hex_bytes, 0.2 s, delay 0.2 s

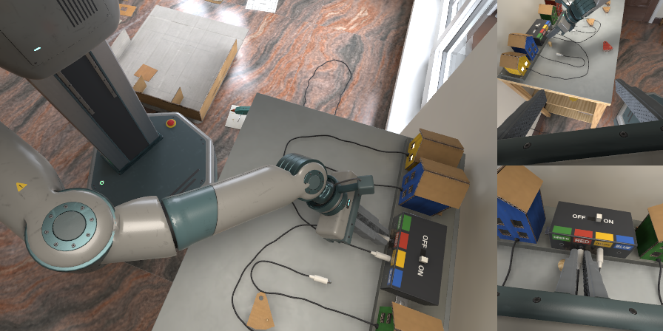R 268 650 129, 72 64 -26, -34 0 -94, 11. L 138 428 600, -4 67 -74, -100 -7 0, 128. Base. Camera 701, -1 91 41, 100 1 0

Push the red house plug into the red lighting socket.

8297FC82E800800800FFC800800800800800800000800800800
